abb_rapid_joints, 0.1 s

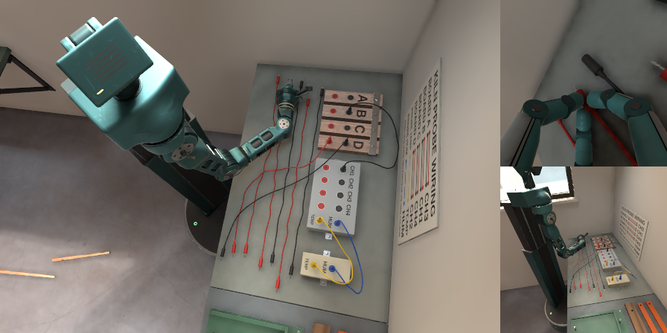R joints -81 6 80 94 -46 84, -1 503 17, -46 62 -64, 38 -51 -77, 8, tips 0 -9 153, 12 7 151, -12 7 151. Torso joints 666. Base. Camera 550 -42 1247, -33 15 -93, 70 70 -14
MoveAbsJ [-80.9,6.0,79.8,94.4,-45.9,84.0], vmax, fine, tool0;
g_MoveTo 7.7;
Set_thumb [0.0,-9.2,152.8];
Set_index [11.7,6.8,150.9];
Set_middle [-11.8,6.8,150.9];
Set_torso [665.8];
Set_base [0.0,0.0,0.0];

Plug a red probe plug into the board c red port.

MoveAbsJ [-80.9,6.1,79.6,94.5,-45.8,83.9], vmax, fine, tool0;
g_MoveTo 0.0;
Set_thumb [0.0,-3.6,150.3];
Set_index [3.2,2.3,146.4];
Set_middle [-3.3,2.3,146.4];
